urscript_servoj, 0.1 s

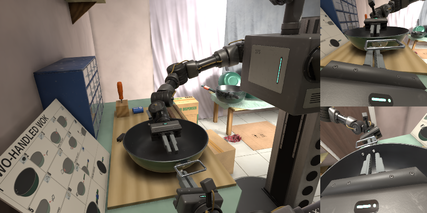R joints 76 7 -99 70 -8 25 -109, 578 180 96, -4 96 -28, 100 5 0, 12. L joints 60 54 -95 71 18 66 -122, 572 278 70, 12 -99 1, -96 -12 -26, 7. Torso joints 600. Base. Camera 701 727 475, -15 -92 -36, -98 18 -5
servoj([1.3284, 0.1201, -1.7343, 1.2169, -0.1366, 0.4400, -1.9002]) # right
rq_move(226) # right
servoj([1.0540, 0.9390, -1.6646, 1.2431, 0.3199, 1.1491, -2.1277]) # left
rq_move(239) # left
set_torso([0.600])
set_base([0.000, 0.000, 0.0000])

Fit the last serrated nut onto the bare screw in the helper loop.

servoj([1.3191, 0.0794, -1.7359, 1.1733, -0.1348, 0.4417, -1.9018]) # right
servoj([1.0504, 0.9276, -1.6518, 1.2256, 0.3003, 1.1733, -2.0881]) # left
rq_move(255) # left
set_base([0.000, 0.000, 0.0003])
